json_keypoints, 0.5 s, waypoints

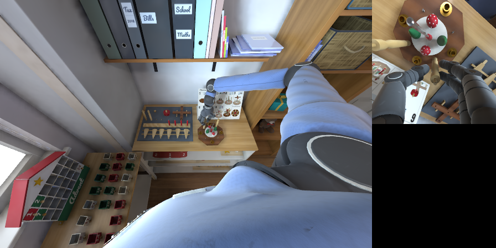R 669 -452 121, -1 -1 -100, -13 99 -1, 20, tips 0 -22 176, 15 21 178, -15 20 178. Base. Head -23 53. Camera 125 -38 978, 55 -23 -80, -39 -92 0
{"arm": {"points": [670.0, -451.4, 241.1, 671.2, -472.3, 121.2, 666.1, -432.4, 120.9], "thumb": [0.0, -22.3, 176.5], "index": [15.2, 20.6, 178.3], "middle": [-15.2, 20.2, 177.8]}, "base": [0.0, 0.0, 0.000], "head": [-0.403, 0.926]}

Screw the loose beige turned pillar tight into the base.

{"arm": {"points": [671.0, -449.8, 241.3, 688.8, -460.5, 121.4, 652.5, -442.2, 121.3], "thumb": [0.0, -22.4, 176.5], "index": [15.2, 21.0, 178.3], "middle": [-15.2, 21.0, 177.8]}, "head": [-0.401, 0.925]}
